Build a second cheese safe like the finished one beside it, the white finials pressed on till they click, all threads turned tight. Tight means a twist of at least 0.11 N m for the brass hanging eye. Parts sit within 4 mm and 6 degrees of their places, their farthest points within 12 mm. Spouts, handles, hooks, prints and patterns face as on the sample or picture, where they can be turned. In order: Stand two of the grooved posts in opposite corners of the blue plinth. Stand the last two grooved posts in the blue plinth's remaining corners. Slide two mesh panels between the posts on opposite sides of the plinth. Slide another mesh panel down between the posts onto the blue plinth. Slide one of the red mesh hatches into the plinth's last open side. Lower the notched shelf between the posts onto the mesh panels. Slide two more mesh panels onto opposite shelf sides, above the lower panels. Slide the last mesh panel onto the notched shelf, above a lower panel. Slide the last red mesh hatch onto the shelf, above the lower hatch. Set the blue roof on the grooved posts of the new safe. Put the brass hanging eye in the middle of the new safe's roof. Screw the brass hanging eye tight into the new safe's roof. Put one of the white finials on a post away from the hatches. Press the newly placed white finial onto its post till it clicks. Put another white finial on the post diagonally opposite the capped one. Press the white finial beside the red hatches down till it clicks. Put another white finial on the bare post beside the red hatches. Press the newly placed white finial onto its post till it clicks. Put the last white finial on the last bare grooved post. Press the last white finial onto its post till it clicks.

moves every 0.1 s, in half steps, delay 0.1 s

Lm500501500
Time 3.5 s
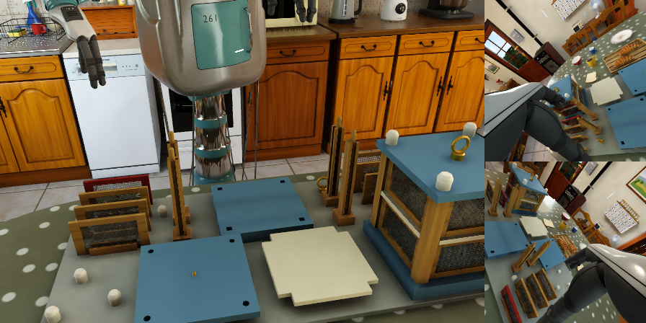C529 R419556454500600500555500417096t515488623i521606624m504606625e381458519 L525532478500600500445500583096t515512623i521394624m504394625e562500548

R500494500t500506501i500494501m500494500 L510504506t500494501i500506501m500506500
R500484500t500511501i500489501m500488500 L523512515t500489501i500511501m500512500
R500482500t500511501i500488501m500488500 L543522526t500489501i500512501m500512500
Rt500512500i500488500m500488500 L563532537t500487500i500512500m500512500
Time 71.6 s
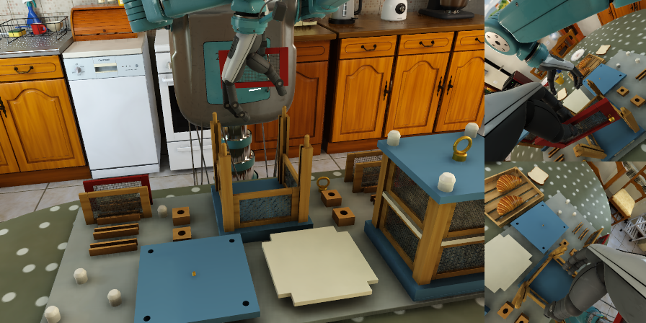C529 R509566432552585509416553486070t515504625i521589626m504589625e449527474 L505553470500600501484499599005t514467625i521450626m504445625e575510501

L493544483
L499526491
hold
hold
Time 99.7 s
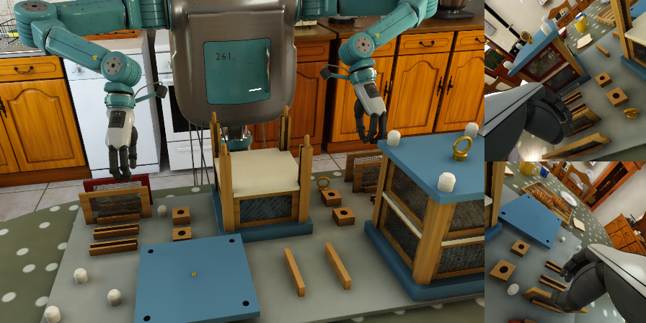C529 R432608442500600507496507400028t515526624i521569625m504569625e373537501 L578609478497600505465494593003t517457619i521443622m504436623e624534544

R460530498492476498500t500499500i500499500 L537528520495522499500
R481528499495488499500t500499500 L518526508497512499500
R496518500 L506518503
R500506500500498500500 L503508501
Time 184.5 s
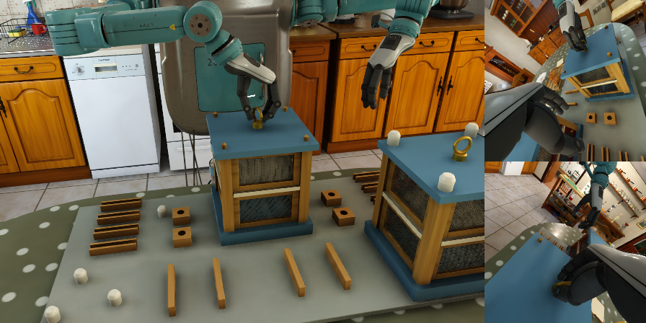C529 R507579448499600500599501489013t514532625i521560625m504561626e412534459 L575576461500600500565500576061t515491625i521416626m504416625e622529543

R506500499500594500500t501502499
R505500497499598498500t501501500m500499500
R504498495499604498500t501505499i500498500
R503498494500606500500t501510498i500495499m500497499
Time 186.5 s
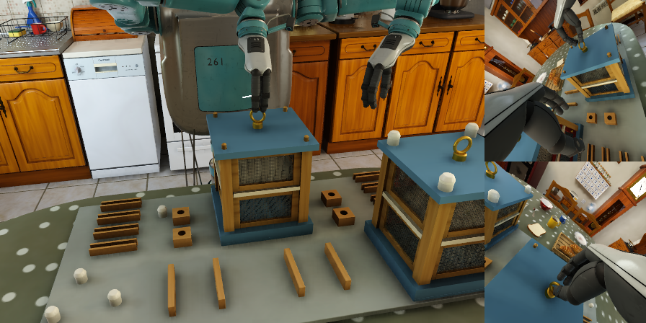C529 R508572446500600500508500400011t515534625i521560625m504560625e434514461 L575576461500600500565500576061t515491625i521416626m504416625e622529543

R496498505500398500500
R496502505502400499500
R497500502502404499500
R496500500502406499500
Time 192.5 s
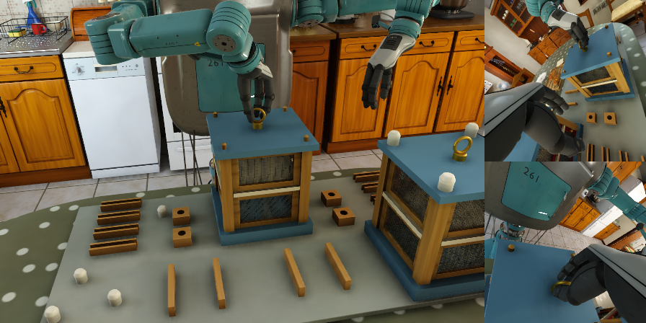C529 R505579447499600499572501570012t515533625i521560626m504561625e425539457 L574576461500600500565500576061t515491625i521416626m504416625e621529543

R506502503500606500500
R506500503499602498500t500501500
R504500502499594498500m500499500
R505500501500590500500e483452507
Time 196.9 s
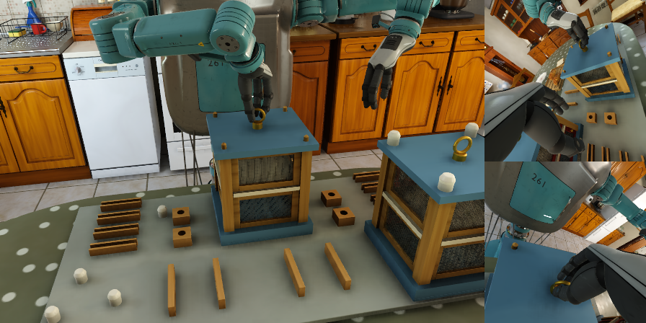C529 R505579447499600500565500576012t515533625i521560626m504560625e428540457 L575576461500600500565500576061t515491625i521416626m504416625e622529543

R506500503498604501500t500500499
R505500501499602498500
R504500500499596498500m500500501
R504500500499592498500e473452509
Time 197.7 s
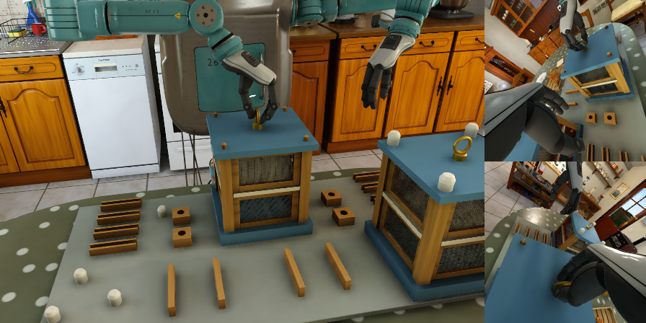C529 R507579448499600500589501455013t515533624i521560626m504561626e413529459 L575576461500600500565500576061t515491625i521416626m504416625e622529543

R504498495499602498500m500498499
R502498496499596498500e575480498
R502500496497560499500
R501500497498522501500
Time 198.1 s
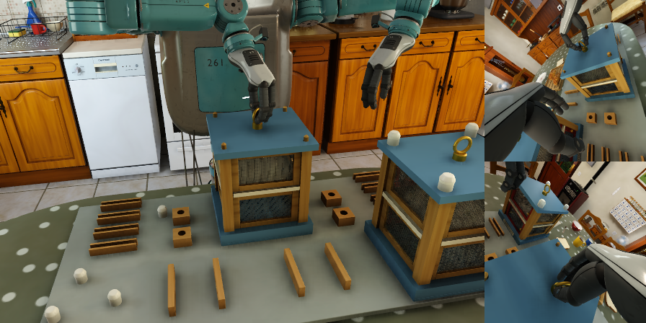C529 R508579447500600500537500407013t515533624i521560626m504561626e426525458 L575576461500600500565500576061t515491625i521416626m504416625e622529542

R499500498500504500500t501502500
R500500500
Rm501499499
hold
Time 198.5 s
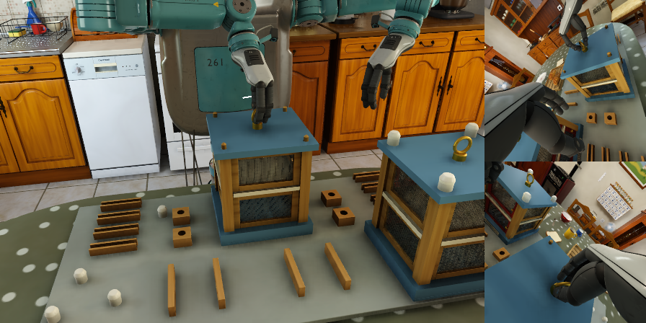C529 R508579446500600500528500404013t515533625i521560626m504560625e429525458 L575576461500600500565500576061t515491625i521416626m504416625e622529542

hold
R500500500500502500500i500495500
R500500500500506500500m500501501
R502500499500510500500i500494500
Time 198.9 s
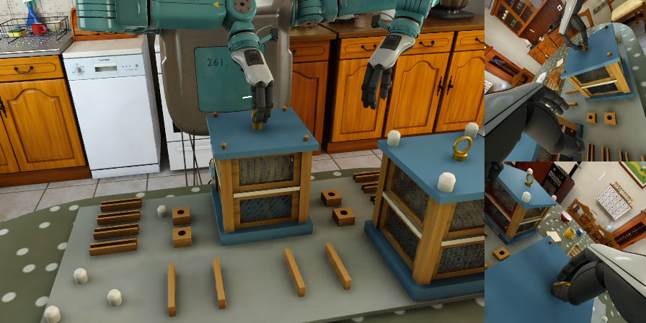C529 R508579446500600500526500403011t515533625i521557626m505560625e429524458 L575576461500600500565500576061t515491625i521416626m504416625e622529543

R502500499500516500500i500494500
R502500499500528500500t501504499i500498499m499499499
R502500499500540500500t501509498i499496498m500497499
R502500499500550500500
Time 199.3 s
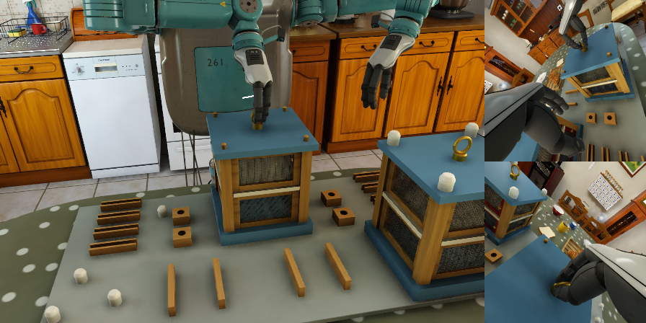C529 R508579446500600500511500401008t515533625i521552625m504561625e433524458 L575576461500600500565500576061t515491625i521416626m504416625e622529543

R502500499500554500500t502510497i500497498m500497499e551494507
R502500499500552500500t502510497i500497499m500496499e549476513
R502500499500548500500t503511496i500497498m500495497e547466517
R501500497498542501500t504512496i500496499m500495498e540470516
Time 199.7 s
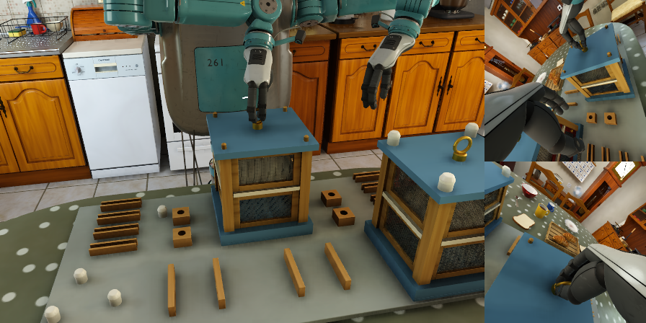C529 R508579446500600500473500404003t512537624i521550624m504561626e442523460 L575576461500600500565500576061t515491625i521416626m504416625e622529543

R499500498500534500500t504513495i500495498m500494497
R500498500500526500500t505513495
R500500500500520500500t505514496i499495498m500493498
R500500500500514500500t506513496
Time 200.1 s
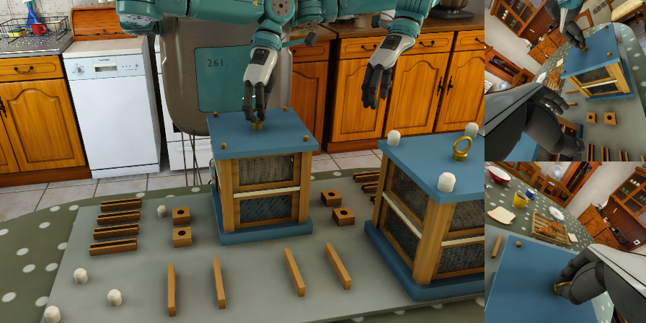C529 R508579446500600500452500412000t511539623i521548623m505561625e449519462 L575576461500600500565500576061t515491625i521416626m504416625e622530542

R500500500500508500500
R500500500
hold
hold
R499500498502496499500t506510496i500498498m499494497
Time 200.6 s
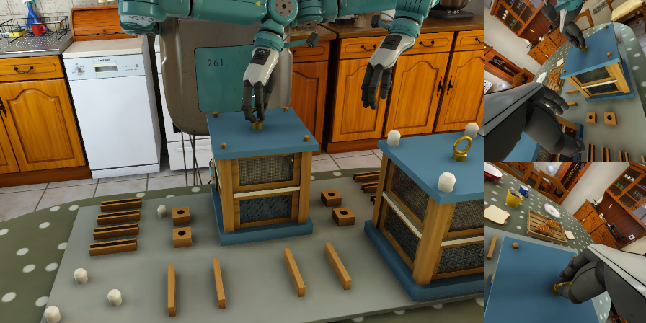C529 R508579446500600499448499415000t511540623i520548623m505561626e450520462 L575576461500600500565500576061t515491625i521416626m504416625e622530543

R498500497502490499500t505499499i501509501m499501498e488488500
R498500497500480500500t505486501i501520502m499509499e484480500
R499498498500472500500t504483502i501523503m500511500
R500494500501462502500t504482502m500511501
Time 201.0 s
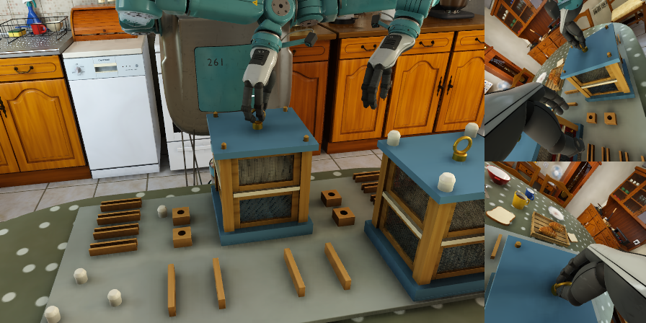C529 R508579445500600499458499409014t513533623i521560624m504565624e447517462 L575576461500600500565500576061t515491625i521416626m504416625e622529543

R501486502501456502500t501489501m500505501e464480498
R499464503502458499500t500496500i500503500
R499448503502464499500t500501500
R499462503500478500500
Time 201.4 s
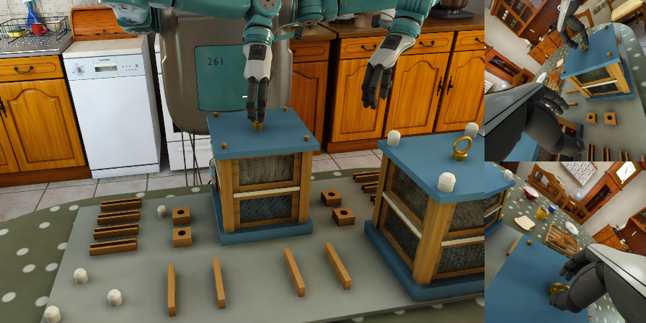C529 R508575446500600500484500401038t515520625i521572626m504573626e441514462 L575576461500600500565500576061t515491625i521416626m504416625e622529543

R500486500t500501500
hold
hold
R496488498t500498500i500502500m500502500
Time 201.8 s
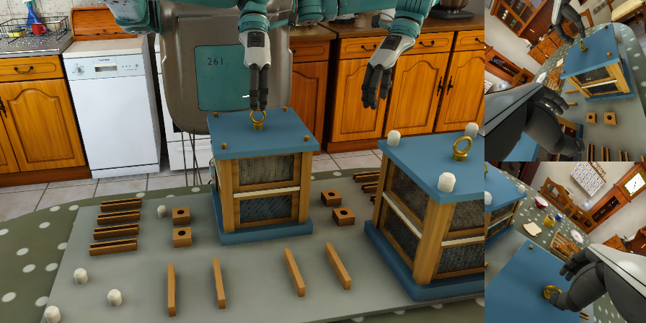C529 R508570446500600500493500400036t515521624i521572626m504573626e438511462 L575576461500600500565500576061t515491625i521416626m504416625e622529543

R490478492t500495500i500505500m500504500
R473482478m500504500
R453494463497500499500
R433510449496500500500
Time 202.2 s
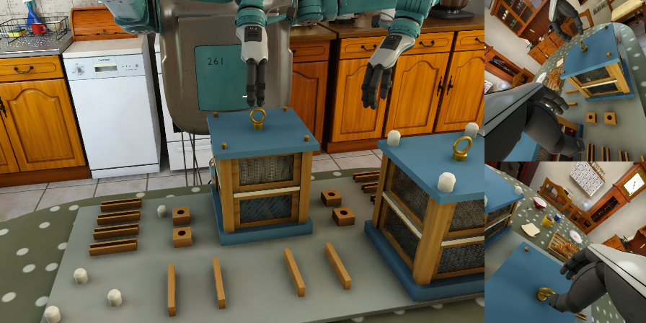C529 R504567443500600499493499400044t515517625i521577626m504576626e432511462 L575576461500600500565500576061t515491625i521416626m504416625e622529543

R422524439496500500500
R420534438494502501500e421518500
R420538438493502500500e428522503
R421540437493500500500e427526506
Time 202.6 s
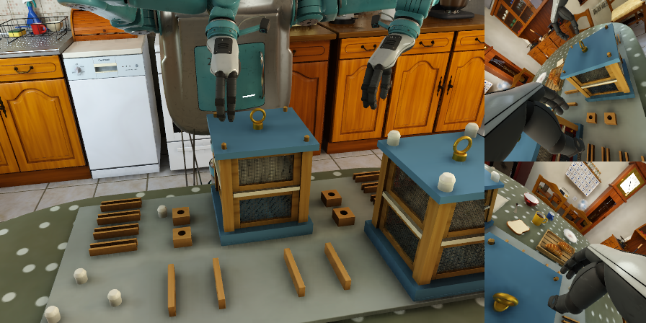C529 R488572430499600495493495400046t515517624i521577626m504577626e415515461 L575576461500600500565500576061t515491625i521416626m504416625e622529543

R421544440491500501500e432530507
R421546440492502502500e441532509 Le500500500
R423546441492502502500e446530511
R423548441491500501500e445534514
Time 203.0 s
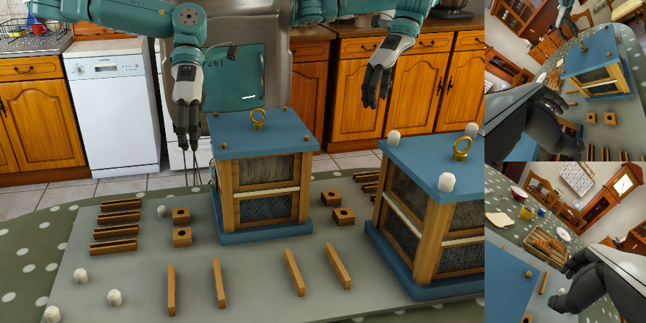C529 R471581416499599490492490401046t515517624i521577626m504577626e402521463 L575576461500600500565500576061t515491625i521416626m504416625e622530543

R423550441491500501500e448538514
R423550441491502501500e455536515
R424550442491502501500e464530514
R424550442488500500500e469528514
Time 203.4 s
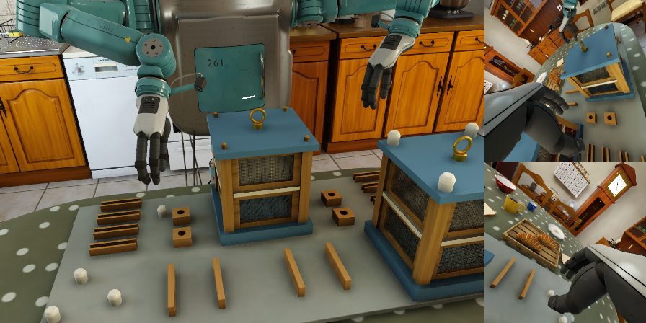C529 R455592404498599484492484402046t515516624i521577626m504577626e393529466 L575576461500600500565500576061t515491625i521416626m504416625e622529543

R424554442491500501500
R424556442491502501500
R426554441491502501500
R427554443491502501500
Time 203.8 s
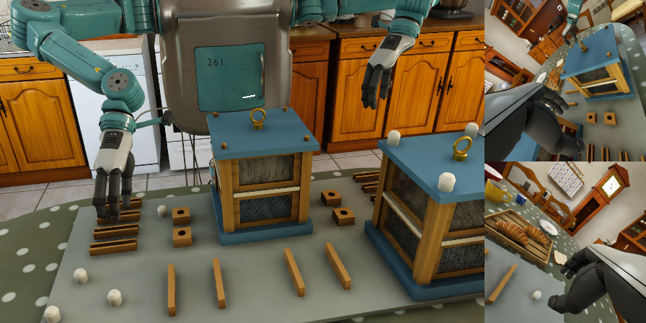C529 R441602392498598478492478403046t515516624i521577626m504577626e389534468 L575576461500600500565500576061t515491625i521416626m504416625e622529543

R428556445491500501500
R428560445493500500500e507534496
R429560447493500500500
R436560450494502501500
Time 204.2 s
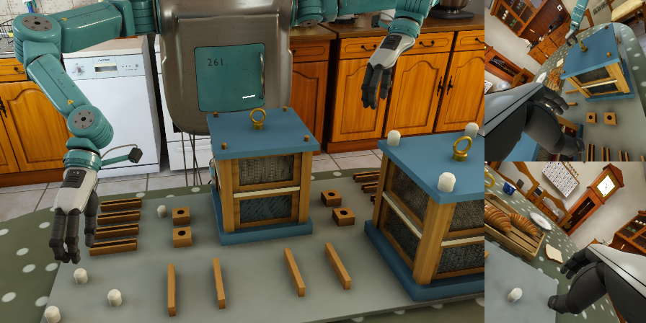C529 R425614380497596473491473404046t515516624i521577626m504577626e388542468 L575576461500600500565500576061t515491625i521416626m504416625e622529543

R443560455494502501500
R463550468
R481538483
R494520494
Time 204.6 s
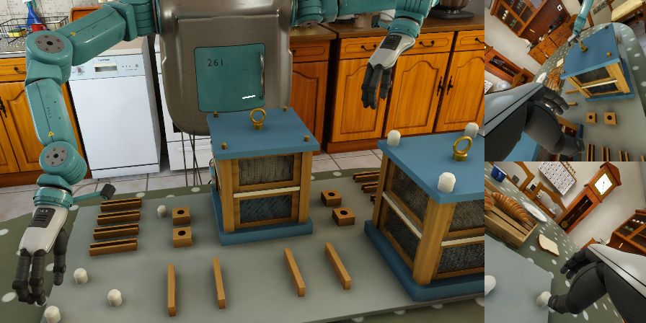C529 R412628371496595470491470405046t515516624i521577626m504577626e394553467 L575576461500600500565500576061t515491625i521416626m504416625e622529543

hold
hold
hold
hold
R502518499t500507500i500495500m500494500
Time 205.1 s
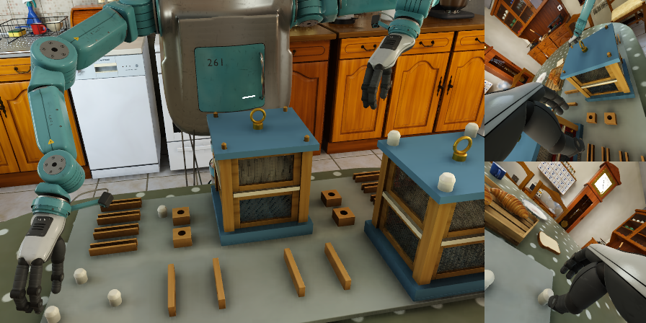C529 R412629370496595469491469405046t515516624i521577626m504577626e394554467 L575576461500600500565500576061t515491625i521416626m504416625e622529543

R502536499499500498500
R502544499i500494500m500494500
R500538500t500505500i500494500m500494500
R500528500t500504500i500494500m500494500
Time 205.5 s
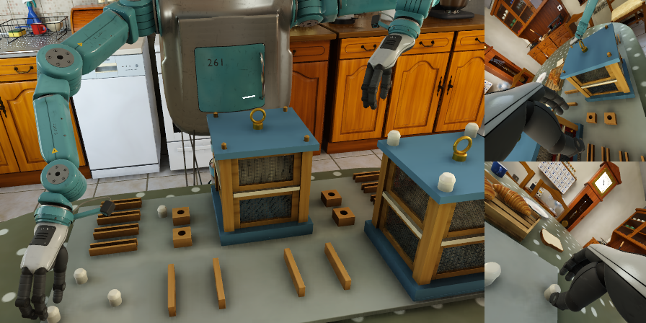C529 R412636370497595469490469405033t515523625i521572626m504571626e398561467 L575576461500600500565500576061t515491625i521416626m504416625e622529543

R500516500t500504500i500494500m500494500
Rt500504500i500494500m500494500
Rt500504500i500494500m500494500
R499504498t500505500i500494500m500494500
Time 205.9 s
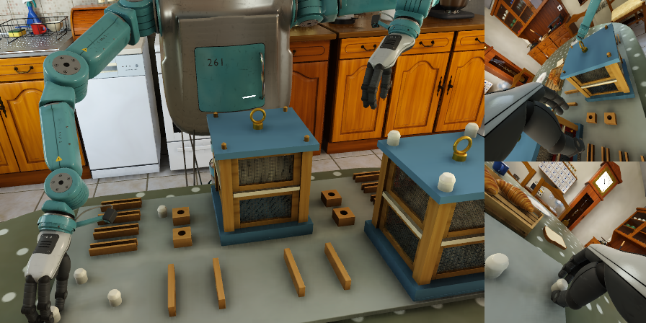C529 R412639370497595469490469405022t515527625i521564626m504564626e399562467 L575576461500600500565500576061t515491625i521416626m504416625e622529543

Rt500505500i500494500m500494500
Rt500502499i500498499m500498499
Rt500507498i499496498m500498498
R497496499t501512496i499494497m500496497
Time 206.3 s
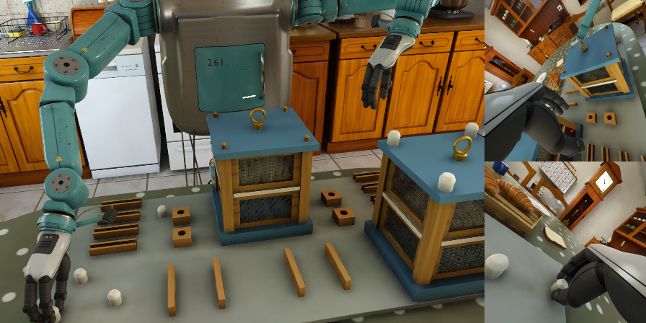C529 R412639370497595469490469405018t515527625i522561626m504560626e399562467 L575576461500600500565500576061t515491625i521416626m504416625e622529543

R501482502t501515496i499492497
R511454507500494500500e472458500
R526434517500488500500e458440504
R542424531500482500500e451436511
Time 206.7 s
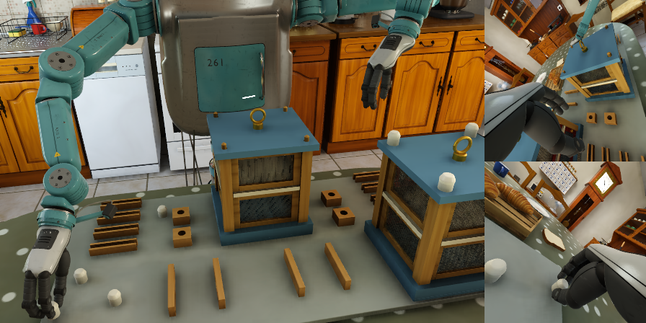C529 R413634371498595469492469405016t515529624i521560625m503560625e396558467 L575576461500600500565500576061t515491625i521416626m504416625e622529543

R557424541500478500500e454440516
R566424545500474500500
R571428549501470502500
R574432551503466501500
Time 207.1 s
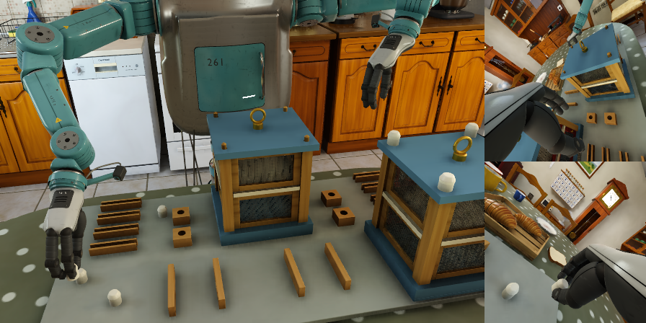C529 R425618378502595468507468405016t515529624i521560625m503560625e387545470 L575576461500600500565500576061t515491625i521416626m504416625e622529543

R576434550502464499500
R576436550502464499500e491448508
R577438552500464500500e497444506
R577440552500464500500e500452504
